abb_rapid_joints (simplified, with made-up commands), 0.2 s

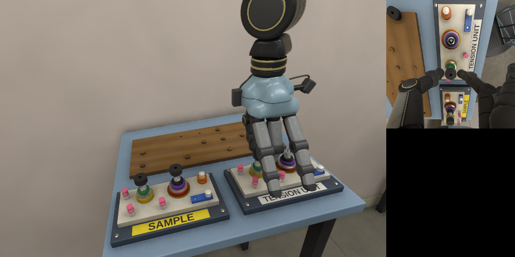R joints 62 24 48 133 -33 34 -133, 487 -159 93, 0 -1 -100, -82 58 -1, 30, tips 0 -27 175, 30 124 157, 0 26 178, -30 122 159. Torso joints 524. Base. Camera 307 201 382, 64 -59 -50, -71 -70 -8
MoveAbsJ [62.2,23.8,48.0,133.2,-33.0,34.4,-133.5], v10, fine, tool0;
g_MoveTo 29.8;
Set_thumb [0.0,-27.3,175.5];
Set_index [30.3,124.4,157.1];
Set_middle [0.0,25.7,177.7];
Set_ring [-30.3,122.0,159.4];
Set_torso [524.1];
Set_base [0.0,0.0,0.0];

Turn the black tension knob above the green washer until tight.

MoveAbsJ [67.2,26.6,54.3,133.2,-38.1,36.5,-153.9], v150, fine, tool0;
g_MoveTo 29.0;
Set_thumb [0.0,-26.4,175.4];
Set_index [30.3,124.6,156.9];
Set_middle [0.0,24.8,177.7];
Set_ring [-30.3,124.7,156.8];
